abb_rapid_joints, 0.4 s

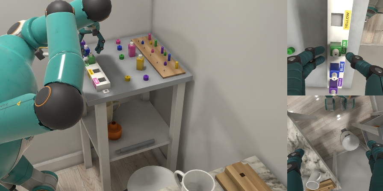R joints 144 57 -62 122 130 -98 14, 299 -55 241, 0 0 -100, 0 100 0, 126, tips 0 -75 146, 12 74 147, -12 74 147. L joints 151 14 107 135 -113 -72 -86, 287 434 94, 0 -1 -100, -91 -41 0, 43, tips 0 30 145, 12 -29 147, -12 -29 147. Torso joints 360. Base. Camera 504 -875 847, 1 80 -60, 100 0 2
T_ROB_R: MoveAbsJ [143.8,56.8,-62.3,121.7,130.1,-98.1,13.7], vmax, fine, tool0;
T_ROB_R: g_MoveTo 126.1;
T_ROB_R: Set_thumb [0.0,-74.9,145.6];
T_ROB_R: Set_index [11.5,73.6,146.7];
T_ROB_R: Set_middle [-11.5,73.6,146.7];
T_ROB_L: MoveAbsJ [151.1,13.9,106.6,134.8,-113.2,-72.1,-86.4], vmax, fine, tool0;
T_ROB_L: g_MoveTo 42.7;
T_ROB_L: Set_thumb [0.0,30.5,145.5];
T_ROB_L: Set_index [11.5,-29.3,146.6];
T_ROB_L: Set_middle [-11.5,-29.3,146.5];
Set_torso [360.3];
Set_base [0.0,0.0,0.0];

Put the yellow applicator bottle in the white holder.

T_ROB_R: MoveAbsJ [143.7,56.8,-62.4,121.8,130.0,-98.0,13.7], vmax, fine, tool0;
T_ROB_L: MoveAbsJ [150.5,11.1,110.2,121.0,-114.2,-76.8,-82.7], vmax, fine, tool0;
T_ROB_L: Set_thumb [0.0,31.0,145.5];
T_ROB_L: Set_index [11.5,-29.0,146.5];
T_ROB_L: Set_middle [-11.5,-29.0,146.4];
Set_base [-0.1,0.0,0.0];
